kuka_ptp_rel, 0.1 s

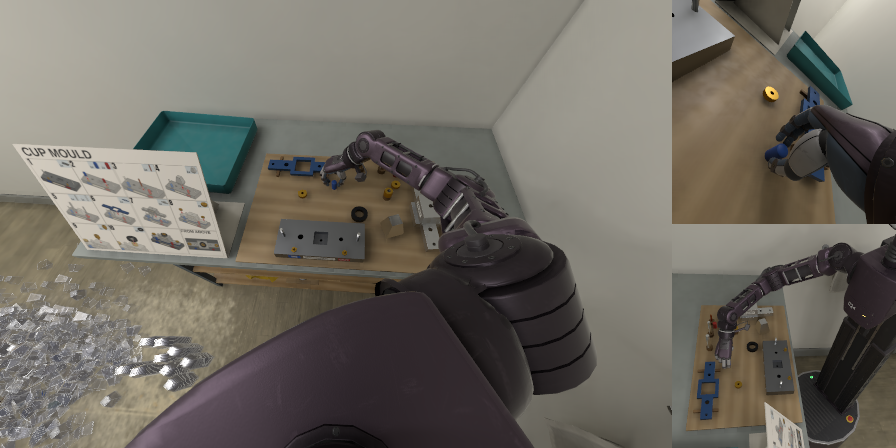R joints 32 46 -38 78 77 -55 -41, 522 -244 34, 1 0 -100, 67 74 0, 24, tips 13 23 104, 20 59 105, 5 59 105, -8 33 55, -18 33 50. Torso joints 780. Base. Head -28 62. Camera 108 -33 622, 41 -22 -88, -47 -88 0

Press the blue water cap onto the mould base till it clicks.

GRIP(26.6)
